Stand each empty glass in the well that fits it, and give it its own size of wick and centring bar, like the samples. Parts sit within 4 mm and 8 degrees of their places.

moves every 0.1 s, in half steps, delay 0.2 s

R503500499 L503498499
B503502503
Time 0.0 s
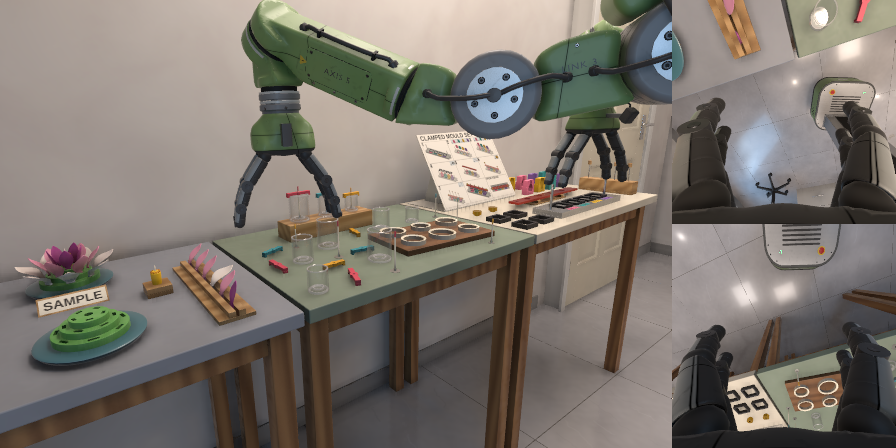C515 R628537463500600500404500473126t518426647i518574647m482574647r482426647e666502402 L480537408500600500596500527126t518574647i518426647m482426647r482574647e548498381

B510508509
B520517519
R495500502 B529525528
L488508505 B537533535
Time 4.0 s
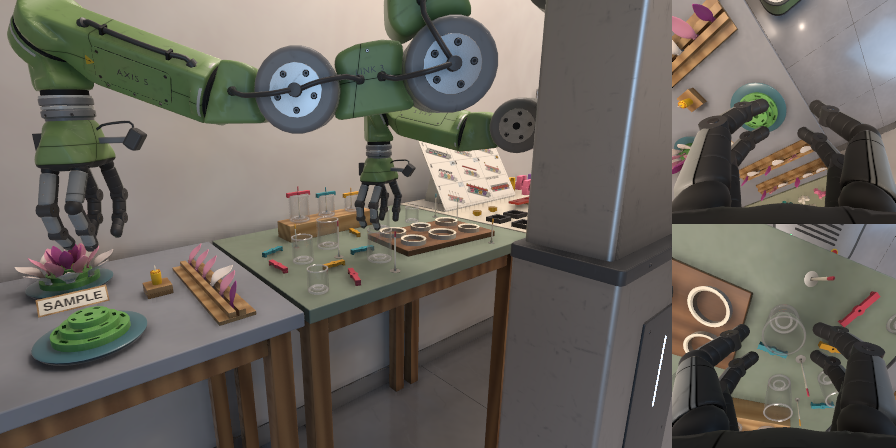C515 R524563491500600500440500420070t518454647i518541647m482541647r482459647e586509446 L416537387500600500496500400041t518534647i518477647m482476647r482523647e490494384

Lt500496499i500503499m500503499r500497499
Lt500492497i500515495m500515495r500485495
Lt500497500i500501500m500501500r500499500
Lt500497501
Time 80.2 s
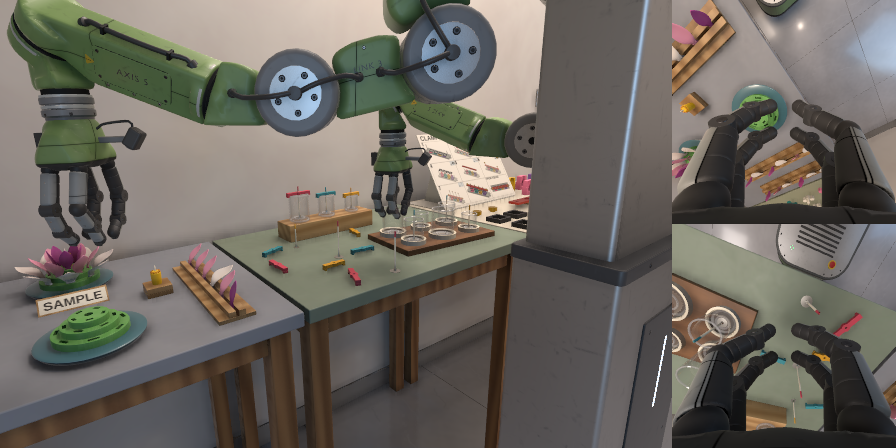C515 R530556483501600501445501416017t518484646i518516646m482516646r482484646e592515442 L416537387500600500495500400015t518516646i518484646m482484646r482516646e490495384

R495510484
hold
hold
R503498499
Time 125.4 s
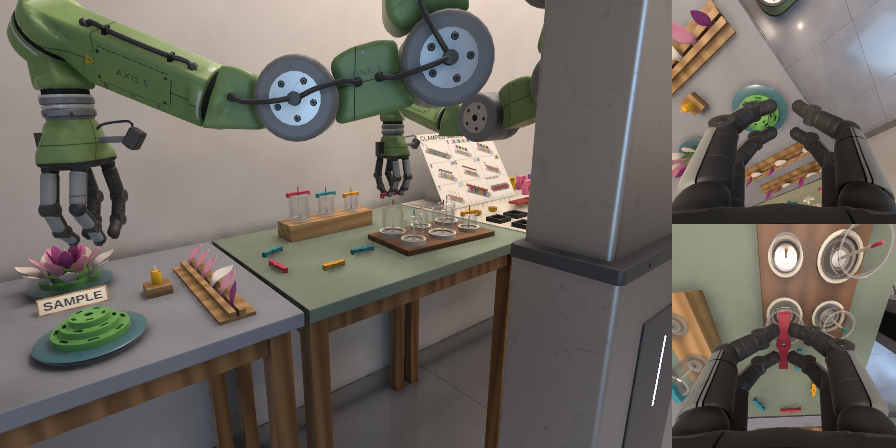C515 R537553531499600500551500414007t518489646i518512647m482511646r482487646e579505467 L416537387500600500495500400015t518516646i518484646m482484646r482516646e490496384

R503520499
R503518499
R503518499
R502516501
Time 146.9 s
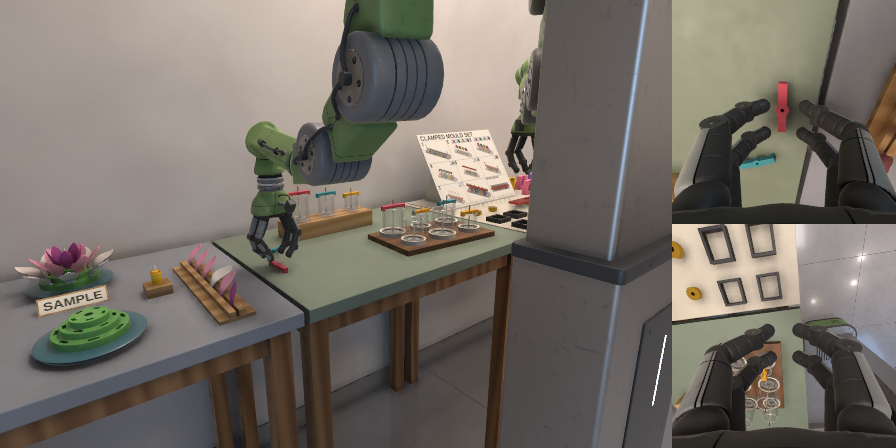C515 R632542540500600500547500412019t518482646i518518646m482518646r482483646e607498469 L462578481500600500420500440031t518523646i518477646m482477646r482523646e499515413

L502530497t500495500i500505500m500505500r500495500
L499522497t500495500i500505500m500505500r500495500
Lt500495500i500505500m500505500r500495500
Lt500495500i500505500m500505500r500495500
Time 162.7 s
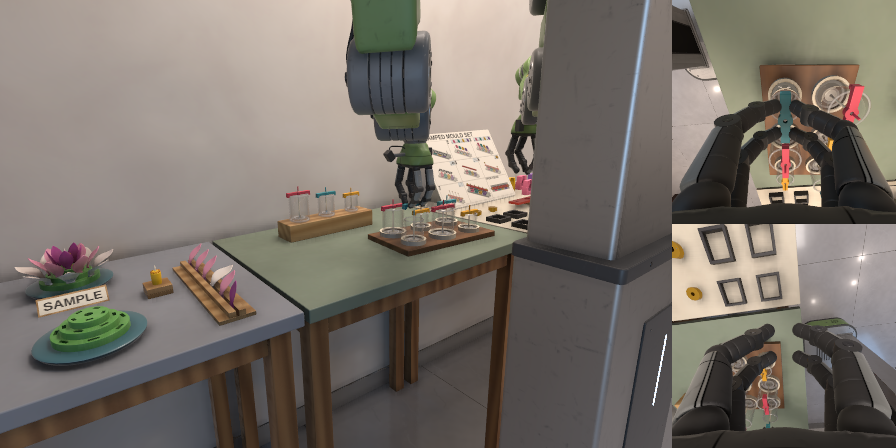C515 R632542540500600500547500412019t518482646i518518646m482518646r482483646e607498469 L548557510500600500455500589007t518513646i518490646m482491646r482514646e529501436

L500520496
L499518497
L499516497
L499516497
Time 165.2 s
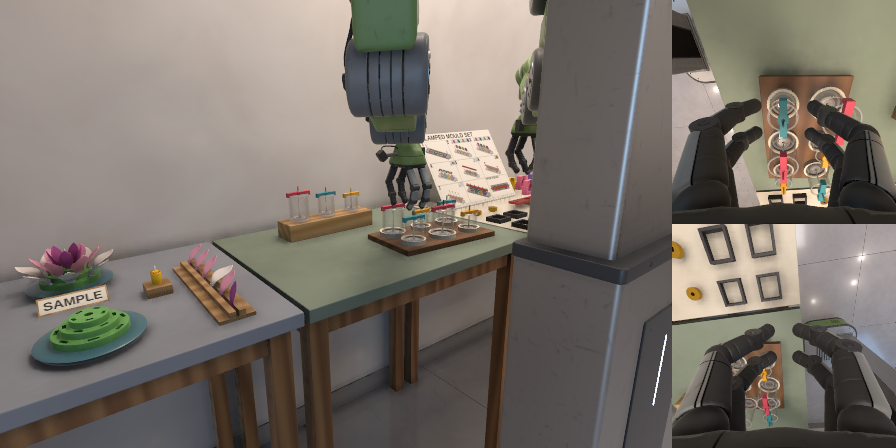C515 R632542540500600500547500412019t518482646i518518646m482518646r482483646e607498469 L542555508500600500455500589050t518533646i518467646m482466647r482534646e526503433

L406476459
L404478458
L403478460
L405478461
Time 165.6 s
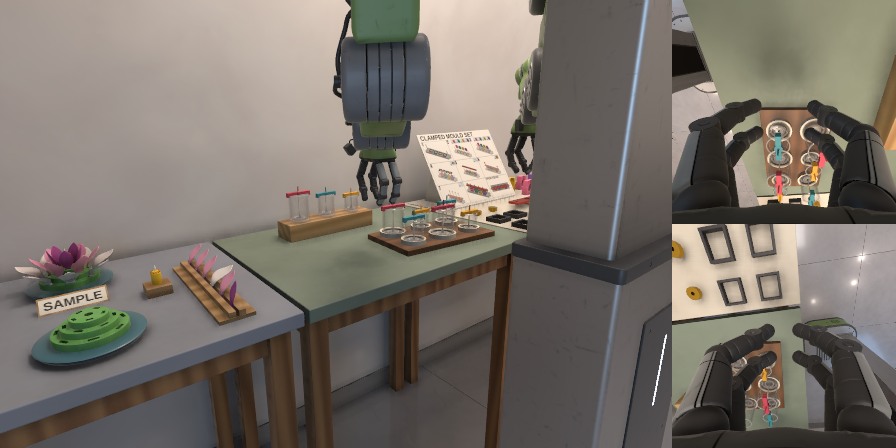C515 R632542540500600500547500412019t518482646i518518646m482518646r482483646e607498469 L522550500500600501455500589050t518533646i518467646m482467647r482534646e518504424

L403478460
L404480458
L404480458
L406480459
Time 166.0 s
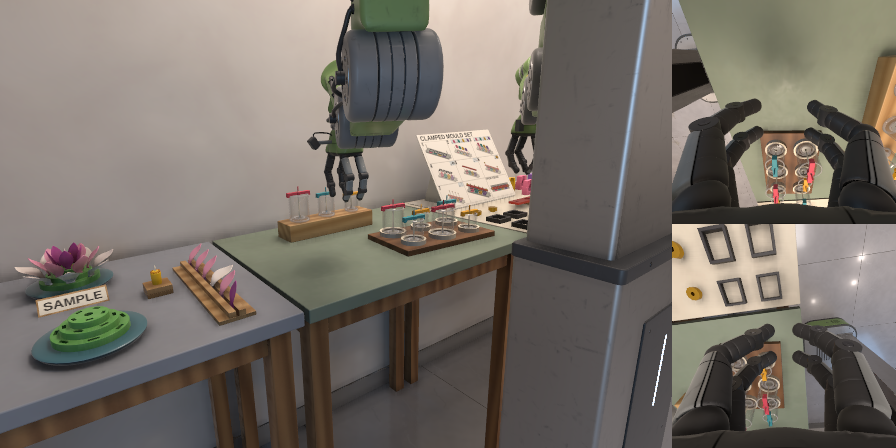C515 R632542540500600500547500412019t518482646i518518646m482518646r482483646e607498469 L504546494500600501455500589050t518533646i518467646m482467647r482534646e511502418

L415484464
L426488468
L449498476
L469504485
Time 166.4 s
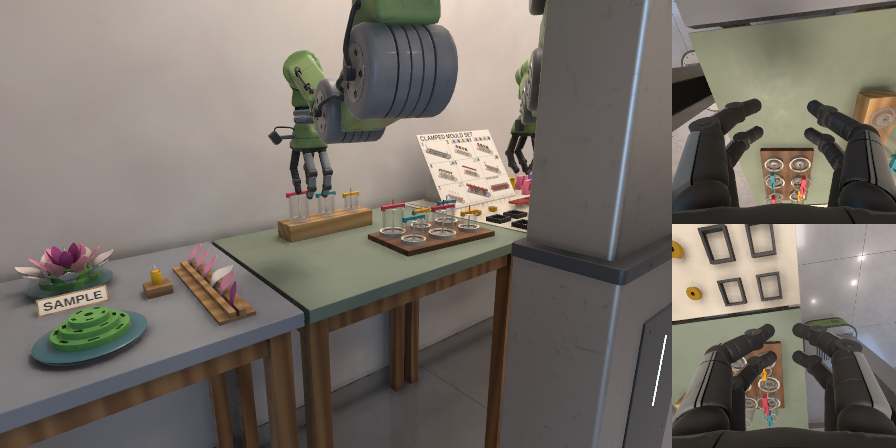C515 R632542540500600500547500412019t518482646i518518646m482518646r482483646e607498469 L482542485500600500455500589050t518533646i518467646m482467647r482534646e505500414

L486506492
hold
hold
hold
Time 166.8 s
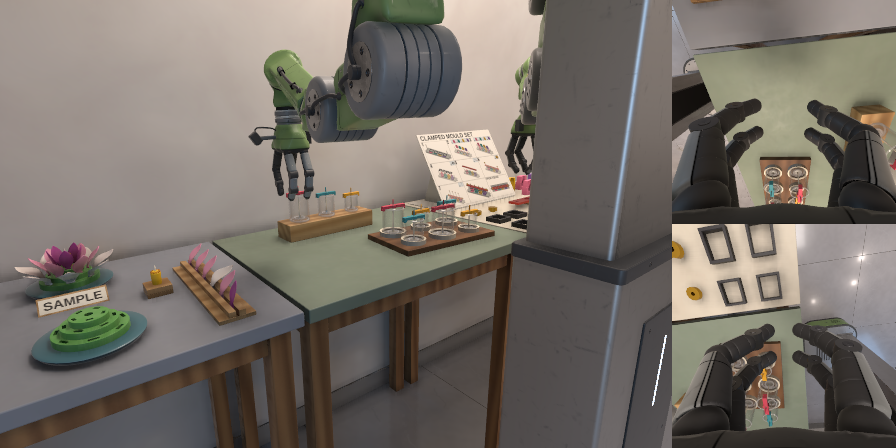C515 R632542540500600500547500412019t518482646i518518646m482518646r482483646e607498469 L474542482500600500455500589050t518533646i518467646m482467647r482534646e503499413

hold
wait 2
L501500498
hold
hold
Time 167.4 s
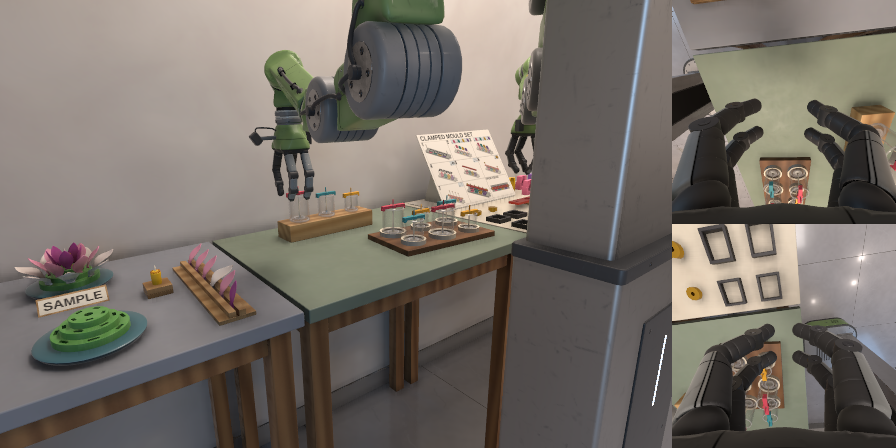C515 R632542540500600500547500412019t518482646i518518646m482518646r482483646e607498469 L474542482500600500455500589050t518533646i518467646m482467647r482534646e503499413

hold
hold
hold
hold
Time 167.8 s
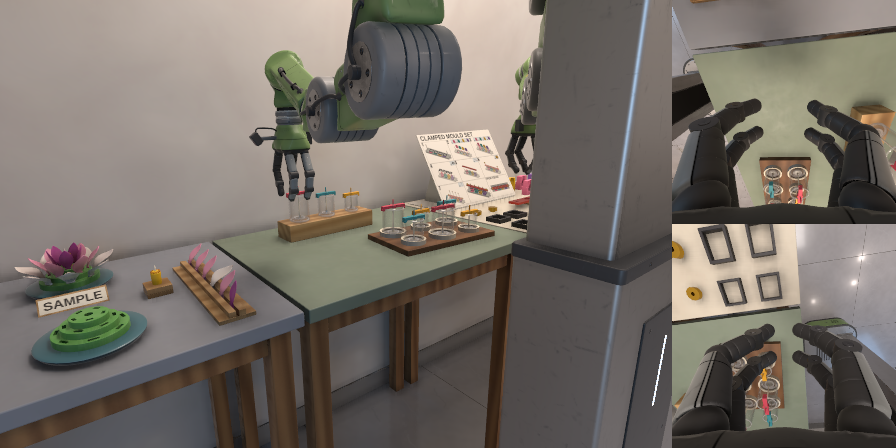C515 R632542540500600500547500412019t518482646i518518646m482518646r482483646e607498469 L475542482500600500455500589050t518533646i518467646m482467647r482534646e503499413

hold
hold
hold
hold
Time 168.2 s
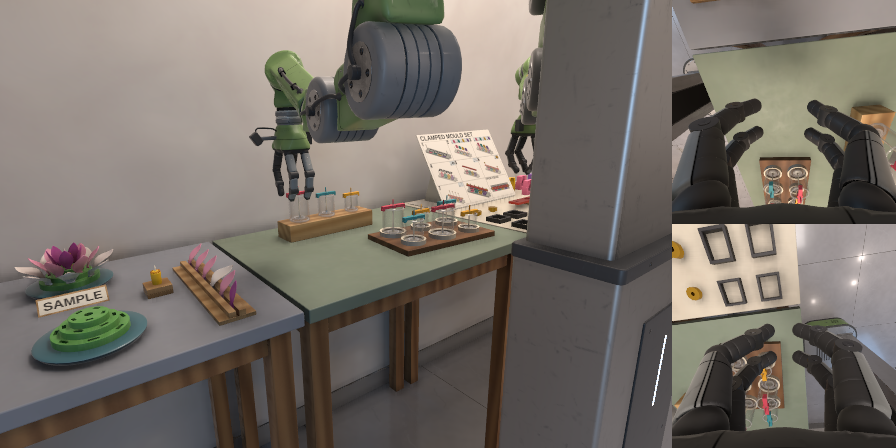C515 R632542540500600500547500412019t518482646i518518646m482518646r482483646e607498469 L475542482500600500455500589050t518533646i518467646m482467647r482534646e503499413

done
